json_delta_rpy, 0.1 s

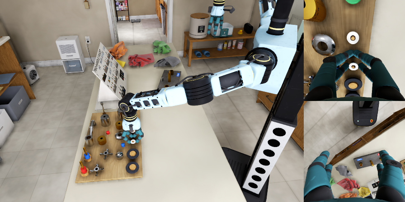R 363 -192 368, 0 0 -100, 0 100 0, 112, tips 19 -66 131, 19 66 131, -19 66 131, -19 -66 131. L 509 513 26, 0 0 -100, -82 -57 0, 0, tips 19 4 131, 19 -9 131, -19 -20 131, -19 17 130. Base. Camera 68 1038 767, 42 -68 -61, -86 -50 -4

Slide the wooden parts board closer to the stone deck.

{"left": {"position": {"x": -4.5, "y": -4.5, "z": -0.1}}}
